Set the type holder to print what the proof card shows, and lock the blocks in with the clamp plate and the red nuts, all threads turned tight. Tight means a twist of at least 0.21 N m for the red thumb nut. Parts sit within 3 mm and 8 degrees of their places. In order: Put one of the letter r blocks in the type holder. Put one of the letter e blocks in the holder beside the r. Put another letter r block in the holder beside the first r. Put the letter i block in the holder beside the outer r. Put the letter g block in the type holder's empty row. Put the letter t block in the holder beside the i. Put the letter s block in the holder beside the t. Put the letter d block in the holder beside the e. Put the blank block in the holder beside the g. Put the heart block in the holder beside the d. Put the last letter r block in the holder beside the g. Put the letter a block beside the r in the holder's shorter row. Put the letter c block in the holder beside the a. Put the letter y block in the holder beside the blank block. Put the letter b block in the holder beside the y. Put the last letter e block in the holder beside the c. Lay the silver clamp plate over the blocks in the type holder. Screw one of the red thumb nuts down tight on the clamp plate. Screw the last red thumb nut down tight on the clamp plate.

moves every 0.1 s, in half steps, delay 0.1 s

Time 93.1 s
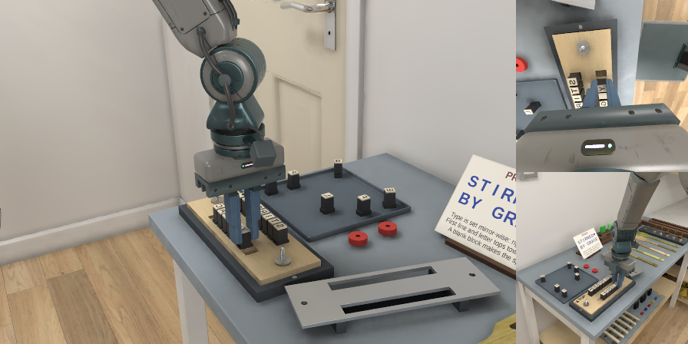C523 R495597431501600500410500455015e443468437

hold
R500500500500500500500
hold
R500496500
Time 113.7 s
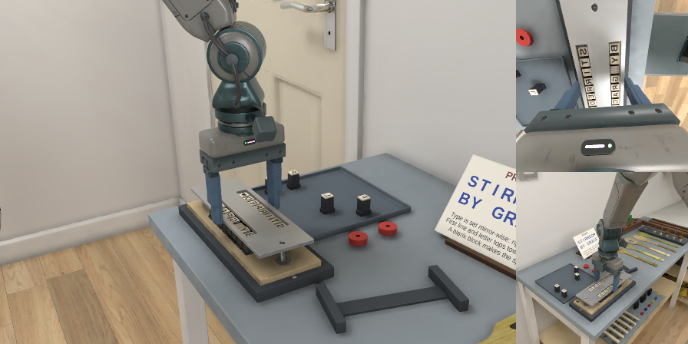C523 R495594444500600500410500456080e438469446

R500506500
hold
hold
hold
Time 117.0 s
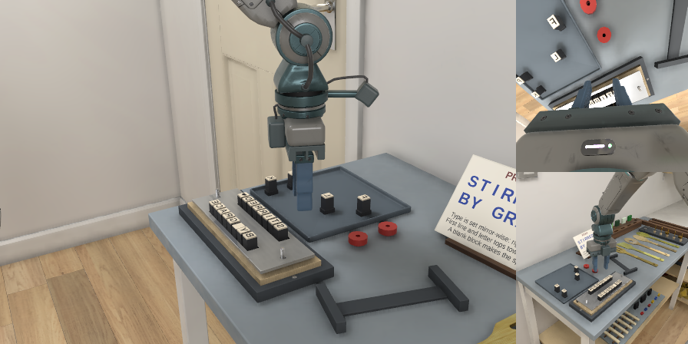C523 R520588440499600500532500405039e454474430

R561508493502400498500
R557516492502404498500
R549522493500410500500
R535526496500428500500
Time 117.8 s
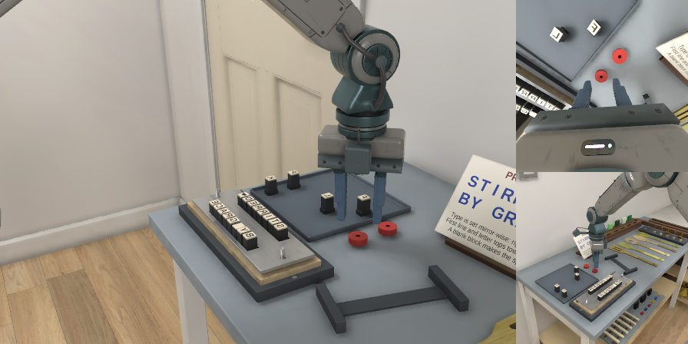C523 R535595438500600500596500473039e467486420

hold
R500502500
R500520502
R499540506
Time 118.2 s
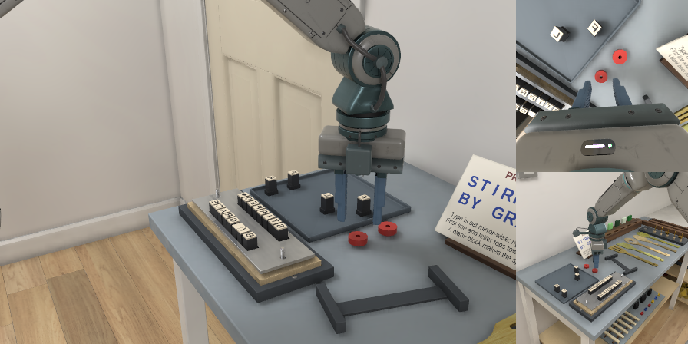C523 R535595438500600500596500473039e467486420

R500542504
R498532502
R498518500
R500510500500500500462
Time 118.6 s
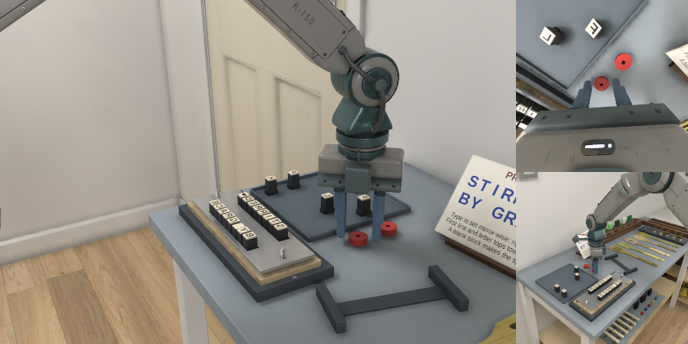C523 R535603439500600500596500473039e470490421

hold
hold
hold
R500496500
R500468500
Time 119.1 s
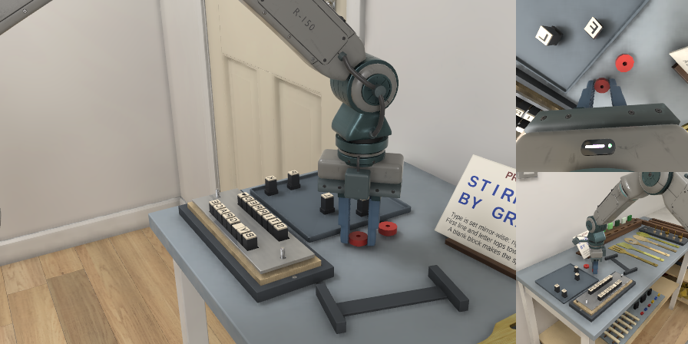C523 R535603439500600500596500473027e470491421

R498438500500494500500
R493430495500464500500
R483442488500430500500
R472460479502408500500e476460461
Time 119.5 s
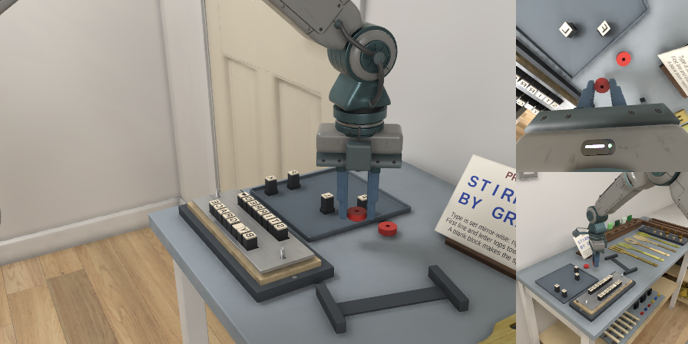C523 R533590437500600500600500508027e465482417

R461474471502400500500
R457486471502398500500
R455492469500396500500
R453496469500396500500
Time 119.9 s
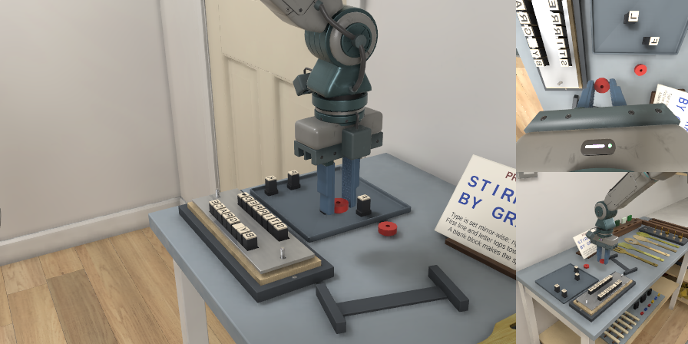C523 R523587430500600500566500575027e460475407

R453498469502398500500
R453500467502398500500
R455502467502398500500
R457506471502400500500
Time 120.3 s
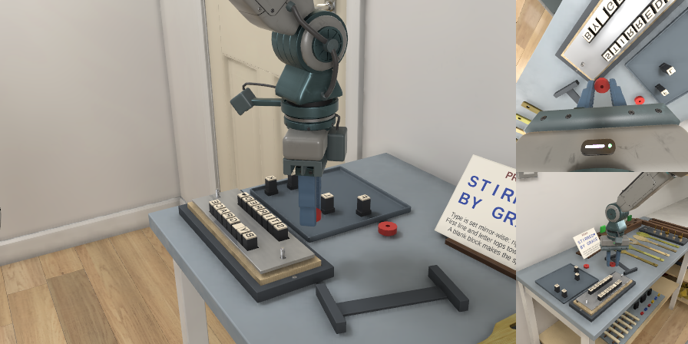C523 R514587424500600500506500600027e456471395

R461512473502408500500e491502439
R470514481502426500500e499516434
R483516488500446500500e507524440
R493512495500470500500e508518465
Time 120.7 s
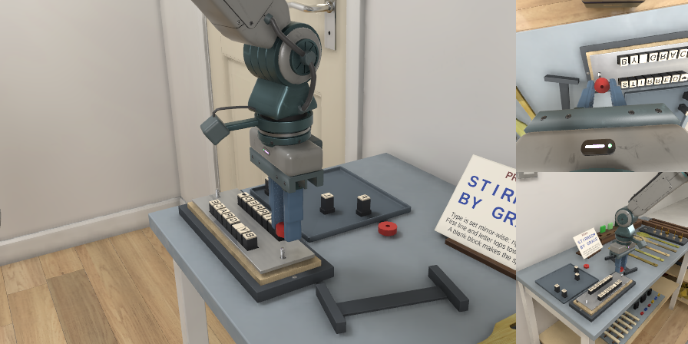C523 R508590420500600500452500587027e455473382

hold
hold
R500500500500500500500
hold
hold
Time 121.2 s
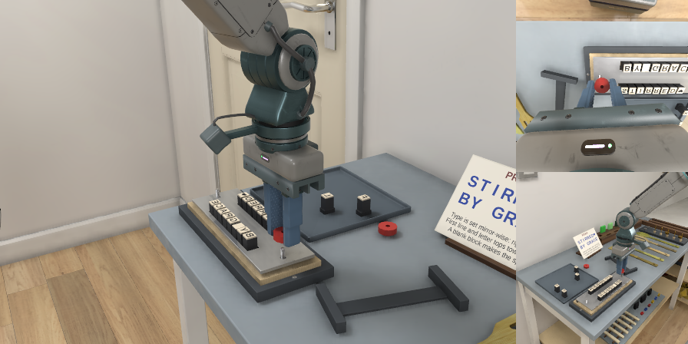C523 R508591420500600500447500585027e456474381

R500504498
R499508494e504508486
R497508494e504512482
R496508496e504510484
R496508500e504510486
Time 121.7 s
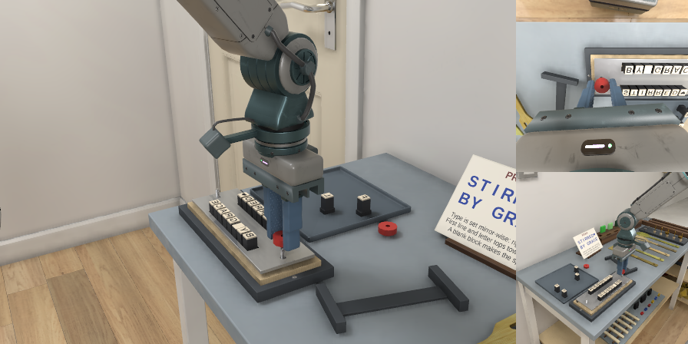C523 R507593418500600500447500585027e457476378

R498508500e504510486
R500506498e504510486
R500508500e505510489
Re505508493
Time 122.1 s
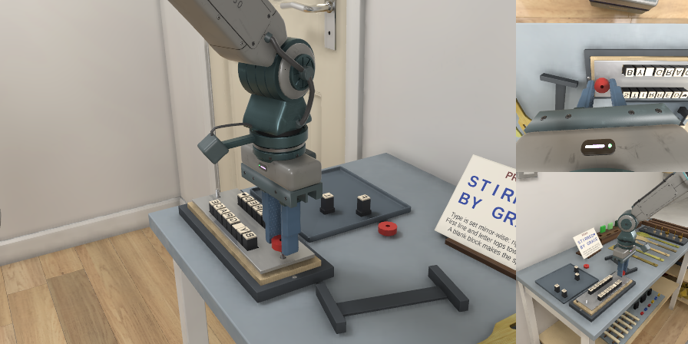C523 R507594419500600500447500585027e458478375

hold
hold
R500504500
R500508500
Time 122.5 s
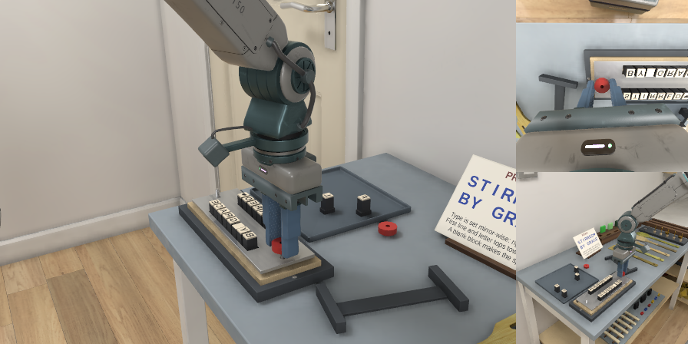C523 R507595419500600500447500585027e458479375

R500508500
R500506500
R500504500
R500504500500504500500
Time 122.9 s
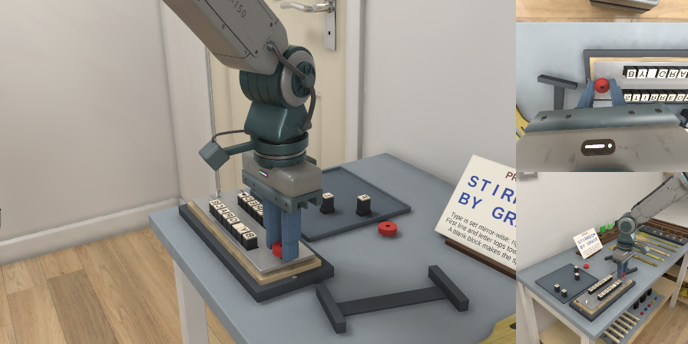C523 R507596419500600500448500585027e459480375

R500504500500528500500
R500504500500558500500
R500504498500588500500
R500504498498608502500
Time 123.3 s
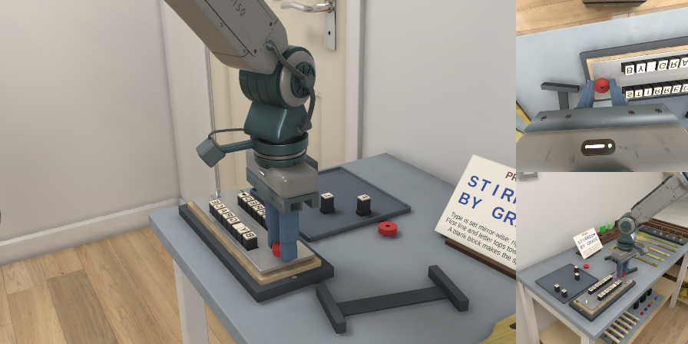C523 R507596419500600500484500599027e458477379

R500506498498618502500
R500506498498620502500
R498506498498620502500
R498506496498618502500
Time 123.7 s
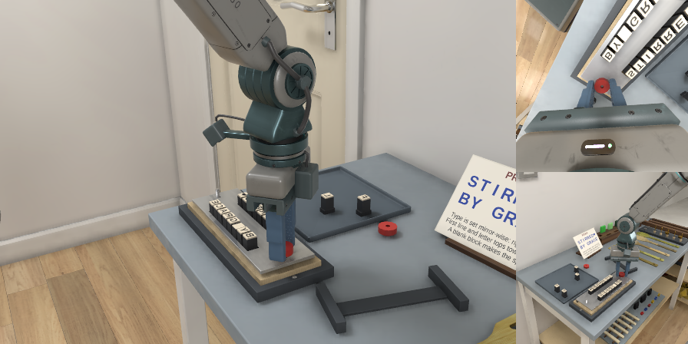C523 R507596419500600501556499583027e457473389

R498506496498618502500
R498506496498620504500
R498506496498620504500
R498506496498618504500
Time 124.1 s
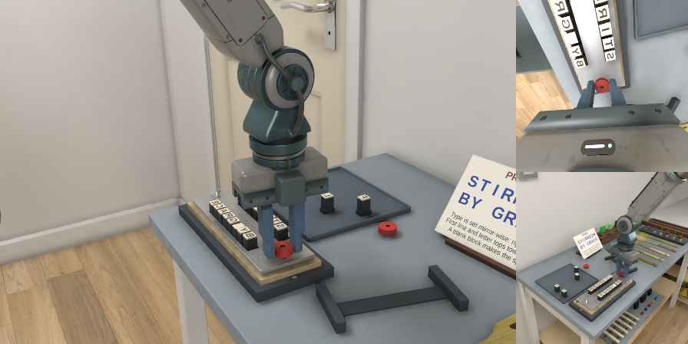C523 R507596419501600501599499510027e455470399

R496506496498618504500
R496506496498620504500
R496506496498620504500
R496506496498620504500
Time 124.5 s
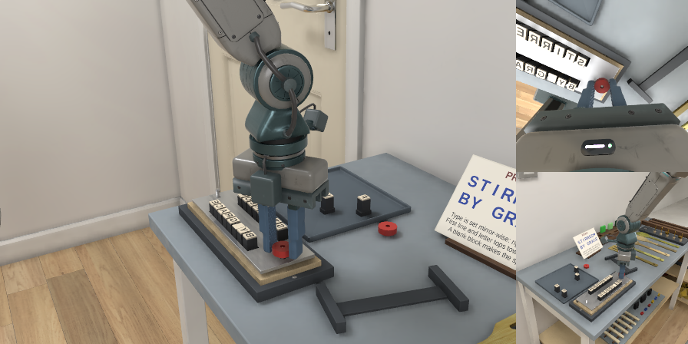C523 R507596419501600500572499431027e454469408

R496506496500620502500
R496506496500618502500
R496506496500618502500
R496506496500620502500
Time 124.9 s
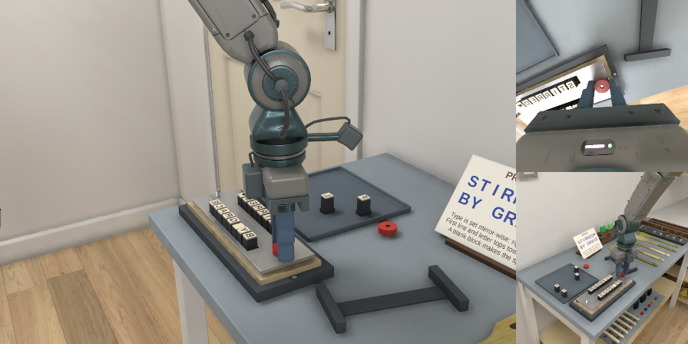C523 R507596419501600500493500400027e453469417

R496506496500620502500
R496506496498618502500
R498506496498618502500
R499506494498620502500
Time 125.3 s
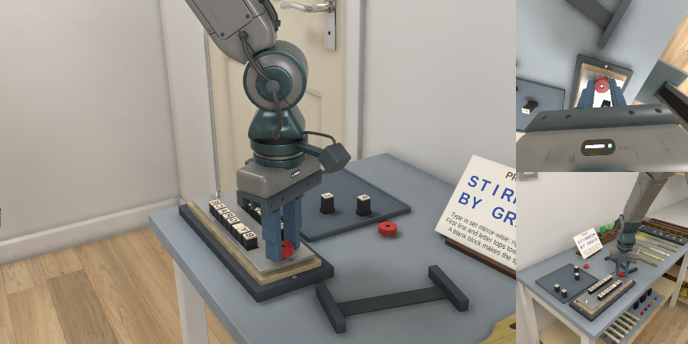C523 R507596419501600500419501441027e451470427

R499504494498620502500
R499504494498620502500
R499504494498620502500
R499504494498618502500
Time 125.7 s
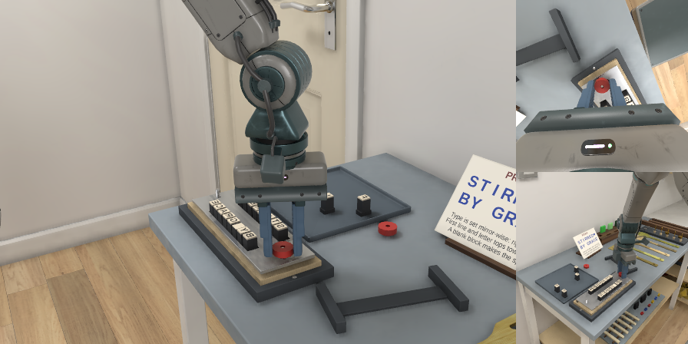C523 R507596419501600501406500535027e450473436

R501504494498618502500
R501504494498620500500
R501504494498620500500
R501504492498616500500
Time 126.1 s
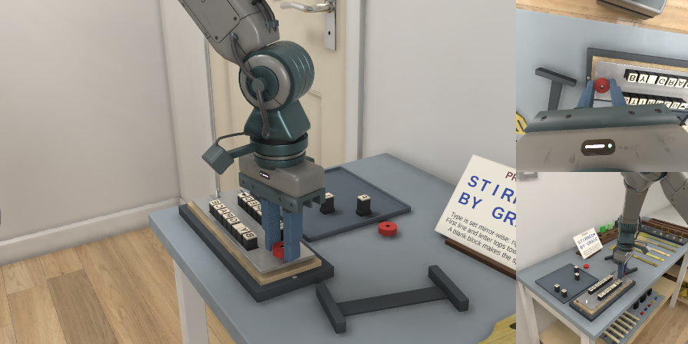C523 R507596419500600501466499594027e449478446

R501504492498600500500
R501504492498578500500
R501504492498544500500
R501502492498518500500
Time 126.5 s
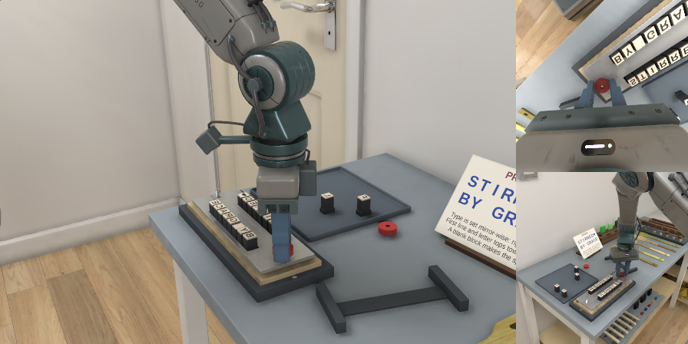C523 R507596420500600501520499598027e448481452

hold
hold
R501504492498500500510
R501504492498500500509
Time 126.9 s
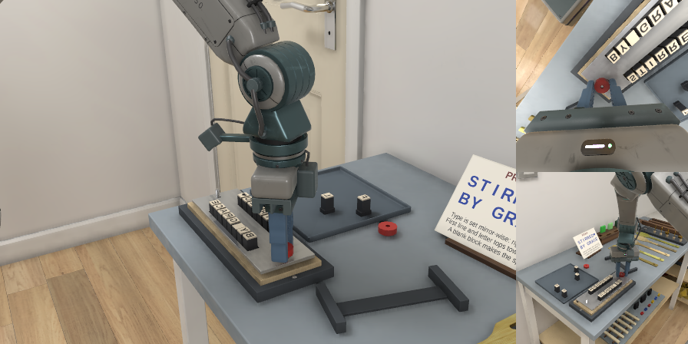C523 R507596419500600501523499597030e448482452

R500502498498496500500
R500500500498470500500
R500500498500440502500
R500500500502412502500
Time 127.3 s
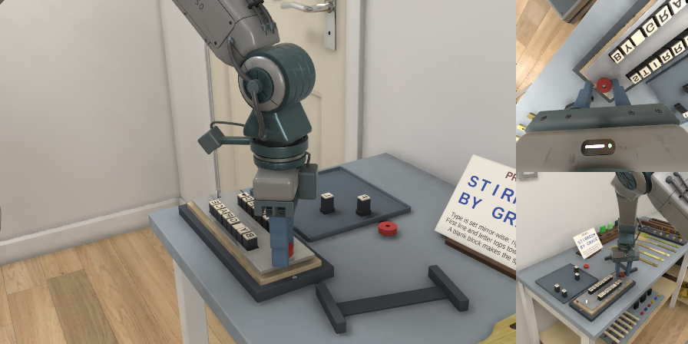C523 R507596418500600500508500600036e449481450

R498500502502392500500
R498498500500384500500
R500498500500382500500
R502500502502382500500
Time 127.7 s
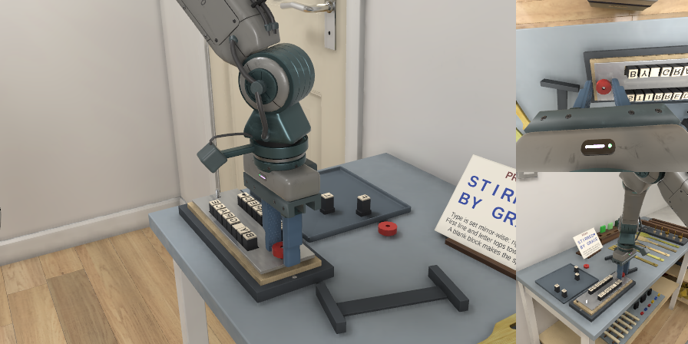C523 R507596418500600500435500576036e450475441

R500500500502382502500
R500500498500384500500
R500500500500384500500
R500500500502382502500
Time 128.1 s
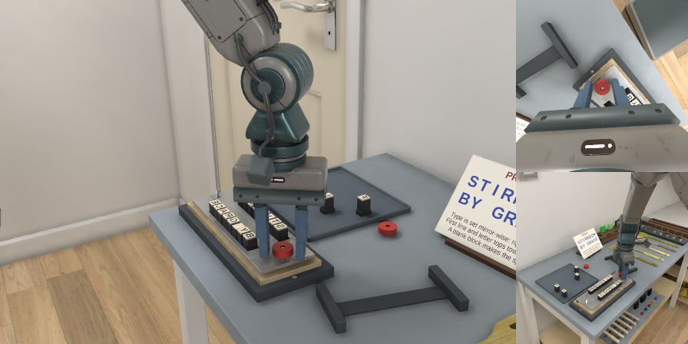C523 R507596419500600500401500487036e451472431

R500500500502382502500
R500500500502382500500
R498500502502382500500
R500500500502384500500
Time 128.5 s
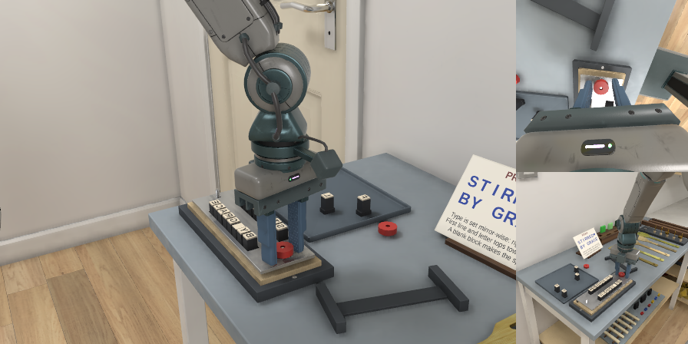C523 R507596419500600500438500422036e453470421

R500500500502384500500
R500500500502382500500
R500500500500382500500
R500500500500382500500
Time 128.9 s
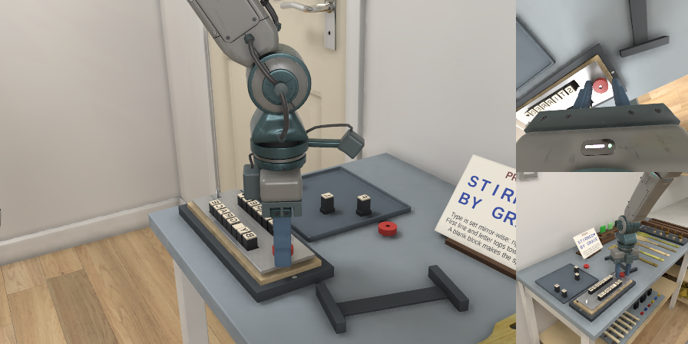C523 R507596418500600500531500405036e454469412

R500500502502382500500
R500500500502384500500
R500498500502384500500
R498498502502382500500
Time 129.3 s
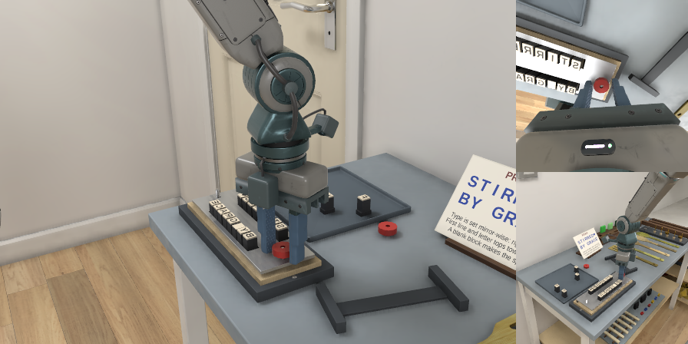C523 R507596418500600500588500453036e455470402

R500500500502382498500
R500502500502382498500
R500500500500382500500
R500500500500384500500
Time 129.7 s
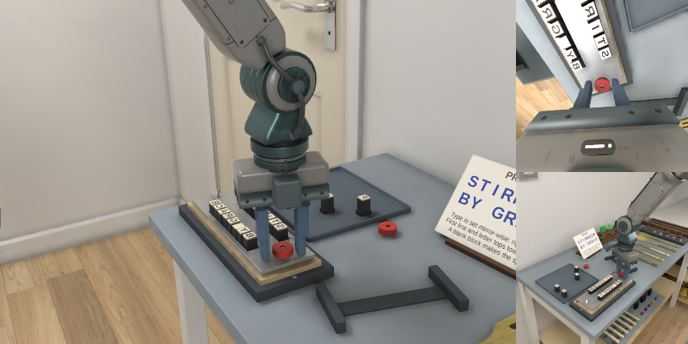C523 R507596418500600500592500538036e456472393

R500500502502384498500
R500500500502382498500
R500498500502386500500
R500500500502402500500
